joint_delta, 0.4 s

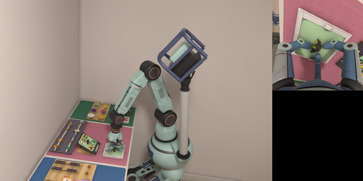R joints -15 9 131 -6 29 42, 311 91 12, -1 0 -100, 93 -37 -1, 34, tips 0 -25 132, 21 12 132, -21 13 133. Torso joints 165. Base. Camera 495 1226 1004, -22 -88 -43, -98 19 11

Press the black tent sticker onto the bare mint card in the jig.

R493480501463500538499t500500500i500500500m500500500 B500500500
